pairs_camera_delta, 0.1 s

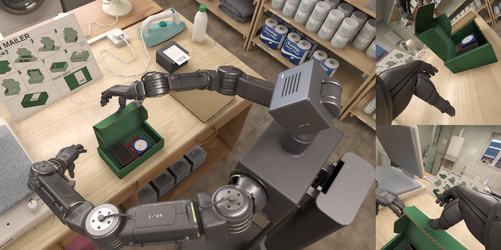R -264 -57 1030, -48 67 56, -80 -60 3, 42, tips 13 13 105, 18 67 106, 3 68 105, -10 68 102, -23 70 91. L -394 137 1082, -2 38 93, -29 88 -37, 81, tips 13 11 103, 18 -89 104, 3 -89 105, -10 -90 102, -24 -87 86. Base. Camera 1945, 9 -56 -83

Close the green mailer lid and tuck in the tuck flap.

R: position x=+4 y=+11 z=+6 rotation rx=+0.0 ry=-0.6 rz=-0.2 grip=+3 thumb thumb_x=+0 thumb_y=-3 thumb_z=+0 index index_x=+0 index_y=+1 index_z=+0 middle middle_x=+0 middle_y=-1 middle_z=+0 ring ring_x=+0 ring_y=+0 ring_z=+0 little little_x=+0 little_y=+0 little_z=+0 | L: position x=-2 y=-2 z=+9 rotation rx=+0.0 ry=-0.6 rz=-0.2 thumb thumb_x=+0 thumb_y=-1 thumb_z=+0 index index_x=+0 index_y=+0 index_z=+0 middle middle_x=+0 middle_y=+0 middle_z=+0 ring ring_x=+0 ring_y=+0 ring_z=+0 little little_x=+0 little_y=+0 little_z=+0 | base forward=+0 left=+0 turn_left=+0.0
